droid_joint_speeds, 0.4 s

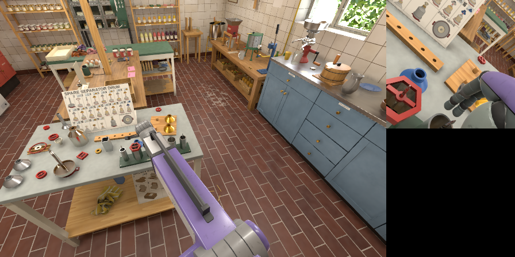R joints 2 88 87 -13 -53 22, 726 -45 121, 0 0 -100, 94 -33 0, 48, tips 15 16 122, 23 79 123, 6 79 123, -8 31 77, -18 32 68. Torso joints 686. Base. Camera 25 123 833, 61 -43 -67, -57 -82 0

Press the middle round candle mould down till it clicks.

[0.00, 0.00, 0.001, 0.00, 0.00, -0.01, 0.56, 0.000, 0.009, 0.000, 0.002, -0.012, 0.000, 0.000, -0.015, 0.000, 0.000, 0.000, 0.000, 0.000, 0.000, 0.003, 0.000, 0.000, 0.000, 0.000]
